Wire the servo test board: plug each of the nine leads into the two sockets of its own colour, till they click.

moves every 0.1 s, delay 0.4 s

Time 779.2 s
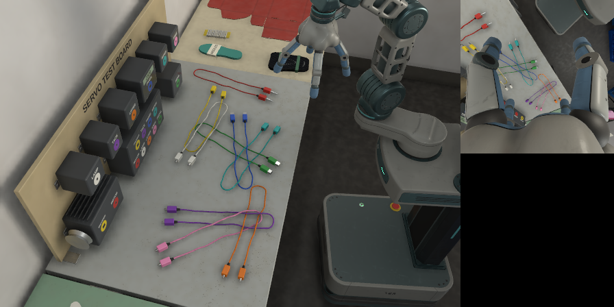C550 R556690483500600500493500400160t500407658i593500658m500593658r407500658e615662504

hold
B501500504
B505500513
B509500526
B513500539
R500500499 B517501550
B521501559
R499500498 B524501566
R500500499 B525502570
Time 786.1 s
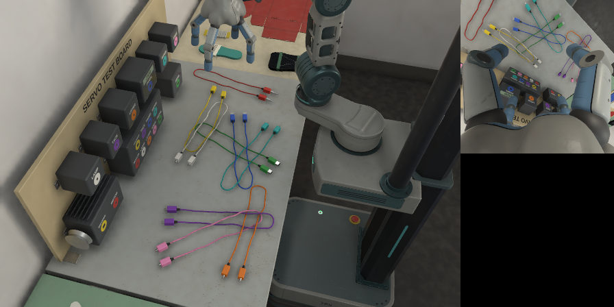C550 R493681488495600498449496414134t500424657i577500658m500577658r423500658e562643500

R489519498499517504500t500512500i489500500m500489500r511500500e496503517
R489525498498521505500t500512500i489500500m500489500r511500500e498506517
R488530496498526506500t500512500i489500500m500489500r511500500e501506509
R487533495498528507500t500512500i488500500m500488500r512500500
R488533498498528507500t500512500i488500500m500488500r512500500
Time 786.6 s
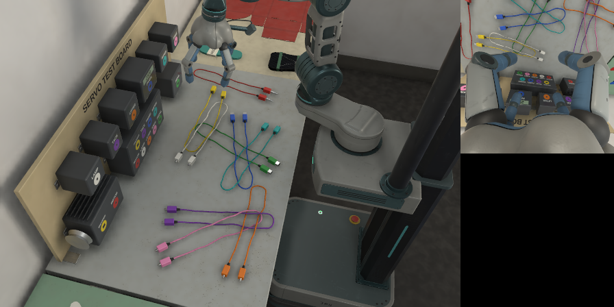C550 R485692485489599497424490436104t500440658i563500658m500563658r437500658e561643501

R491533502498528508500t500513500i487500500m500487500r513500500
R492532504498527509500t500511500i487500500m500487500r513500500
R493531505498526510500t500506500i487500500m500487500r513500500
R495530507498525511500t500503500i494500500m500494500r506500500
R497528508498524512500t500502499i498500499m500498499r502500499
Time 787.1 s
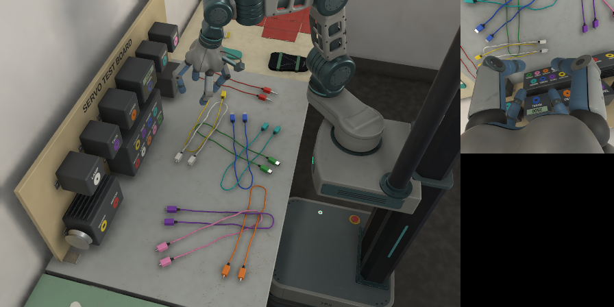C550 R478711484477597504404478484064t500461658i544500658m500544658r456500658e561645505

R499526509498523513500t500506498i493500497m500493497r507500497
R500524510498522513500t500501500i498500500m500498500r502500500
R501521511497520514500
R502519511497519515500
R503517510496517516500
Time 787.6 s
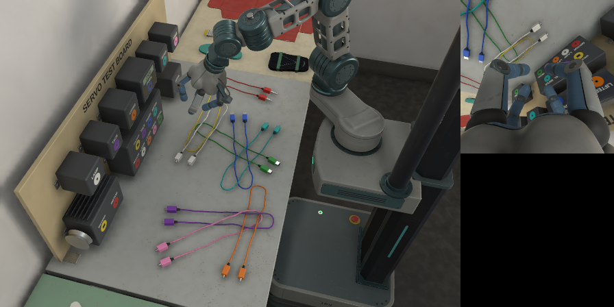C550 R475725488463592514411461525046t500468657i534500657m500534657r466500657e562646504

R503514509495515517500t500499500
R504511508495513517500
R505509507494511517500e508505494
R506507505493510517500
R508504504492508517500
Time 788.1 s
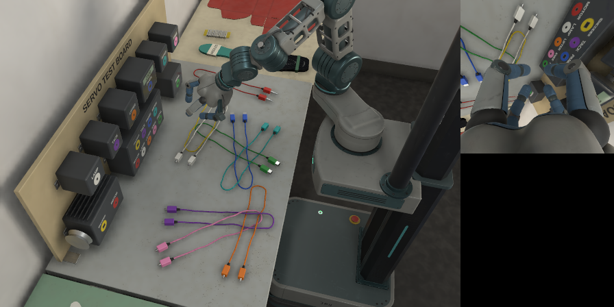C550 R476736494446581525439443555044t500469657i532500658m500532658r468500658e564646502

R507502501491505517500
R506501499492502515500
R507500498493501512500
R505499497494501508500
R504499498496500505500
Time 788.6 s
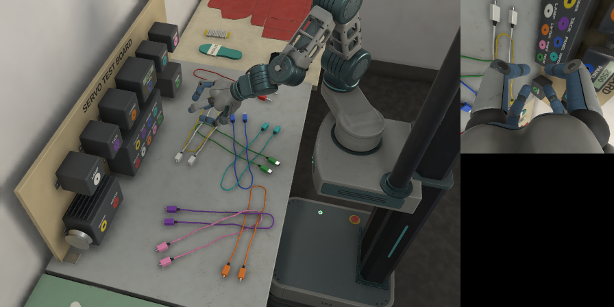C550 R478739497428564528470436571044t500468657i532500658m500532658r468500658e568648499

hold
hold
R499500500500500500500
hold
R500500501500499499500
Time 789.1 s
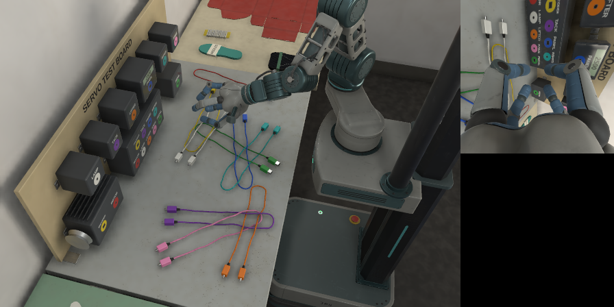C550 R481738495418553522482440578044t500468657i532500658m500532658r468500658e571650497

R502501505499495496500
R503503509498490493500
R504503513498485488500
R505504515499481485500
R506503516500477482500
R507503516501474481500
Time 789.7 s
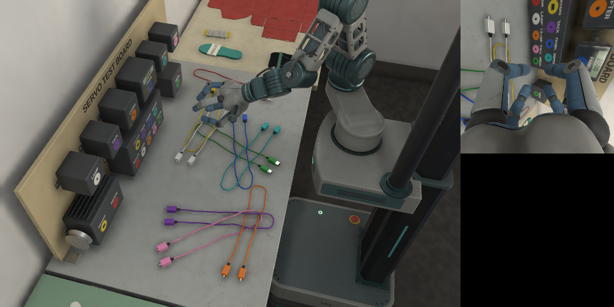C550 R481739496419556518476441577044t500468657i532500658m500532658r468500658e572649500

R507503516502473481500
R507504515504472481500
R508505516506472482500
R509506517507471484500
R511506517508470487500
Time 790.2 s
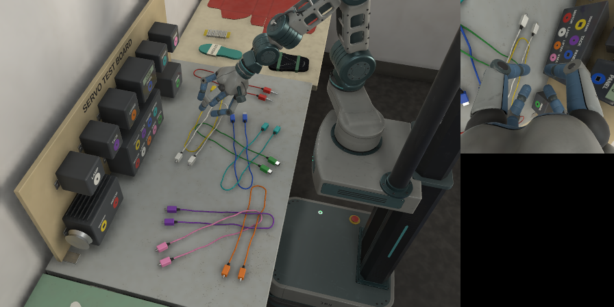C550 R485742504438578490434455560044t500468657i532500658m500532658r468500658e580644515

R513506518508470490500e484509510
R514506518506469493500
R516505519505468496500
R515505520504468498500
R516505521502468499500
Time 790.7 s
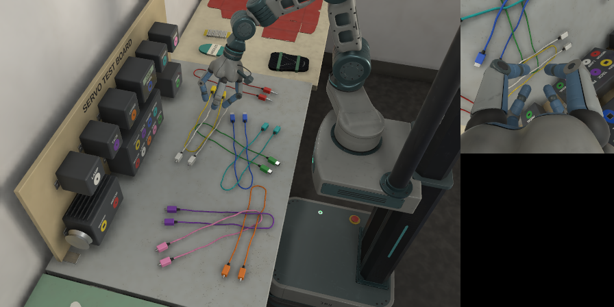C550 R491745513474594477403475505044t500468657i532500658m500532658r468500658e569648523

R517505522500468499500
R517505522498468500500
R517505522497468500500
R516505523496468500500
R516506524495468499500
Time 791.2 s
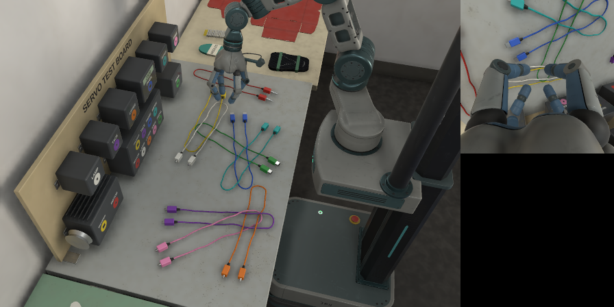C550 R501748524493596472417479449044t500468657i532500658m500532658r468500658e566651529

R515506524494468498500
R514506523493468496500
R514507523493469495500
R513508523493470494500e477526518
R512507522493472494500
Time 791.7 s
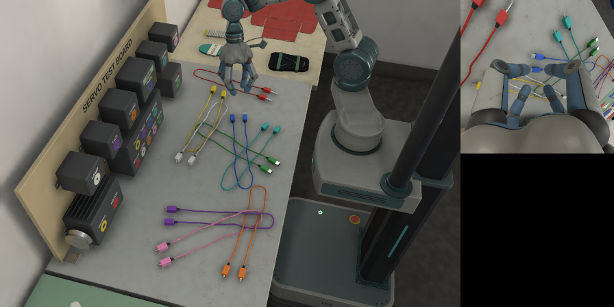C550 R509750535510594466454474415044t500468657i532500658m500532658r468500658e562656536

R510506520495475494500
R508505515497479494500
R506503511498485495500
R503502507499490497500
R502501504
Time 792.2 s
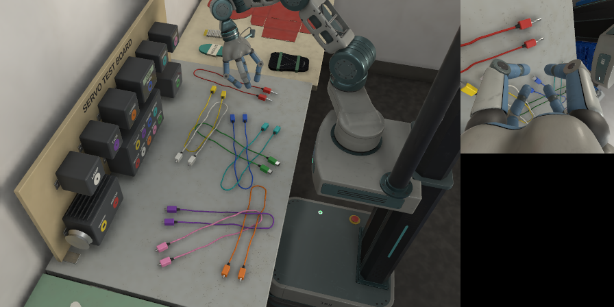C550 R517753547538587467502464407044t500468657i532500658m500532658r468500658e551668546

R501501501500498499500
hold
R499500499500500500500
R501500500
R503503500498500497500
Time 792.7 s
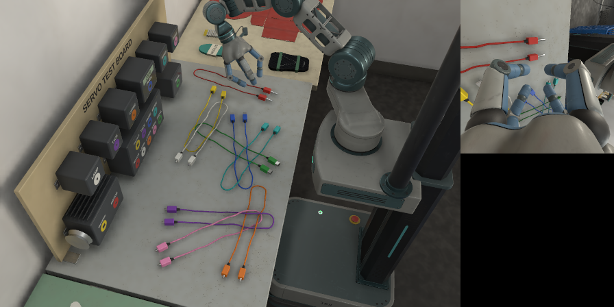C550 R520755552549583474519461410044t500468657i532500658m500532658r468500658e547674548

R505507500497500493500
R506511500496500491500
R508511500495500490500
R508511500495500489500
R507512500495499489500
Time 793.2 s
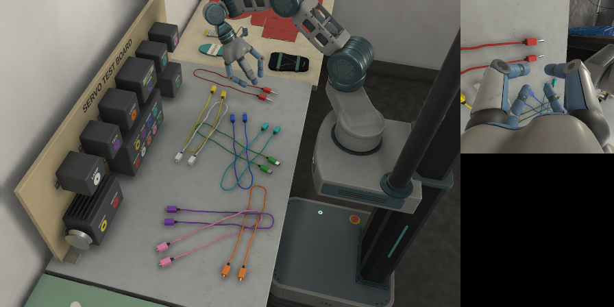C550 R521756552552581472518458411044t500468657i532500658m500532658r468500658e545675548

R508513500495499489500
R508513501495500490500
R507512501496500491500
R507512501497499492500
R506512500498499494500
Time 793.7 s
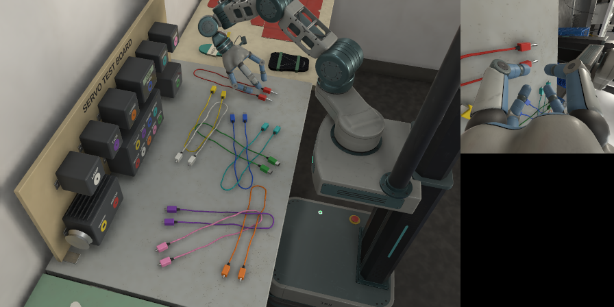C550 R526762551566567465509447416044t500468657i532500658m500532658r468500658e536681551

R505512499498500497500
R504511499499500499500
R503510499
R501506499
Rt500505500i494500500m500494500r506500500
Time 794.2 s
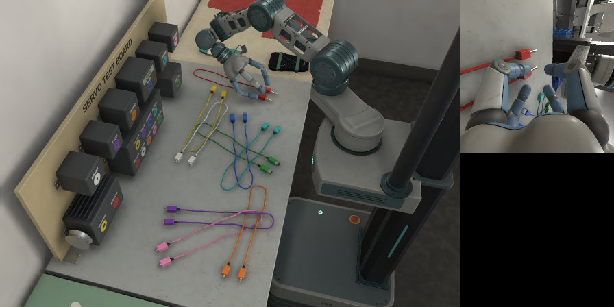C550 R530768551575554461501440420044t500468657i532500658m500532658r468500658e530692553

R499503500
R498504501t500504500
Rt500514493i477500489m500477489r523500489
Rt500524487i462500477m500462477r537500477
Rt500497501i504500501m500504501r496500501
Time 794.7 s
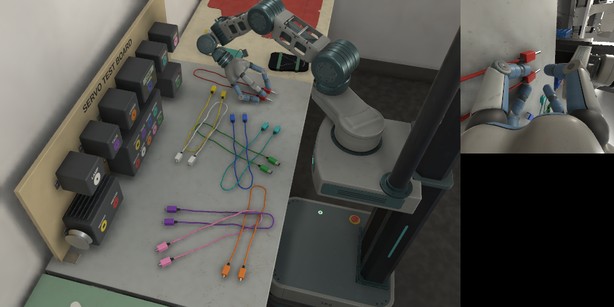C550 R530771551575553461501440420040t500471657i529500658m500529658r471500658e530694554

Rt500494503i509500507m500509507r493500503
Rr494500503
hold
Ri498500501m500498501
R500501500t500499501i499500500m500499500r501500500
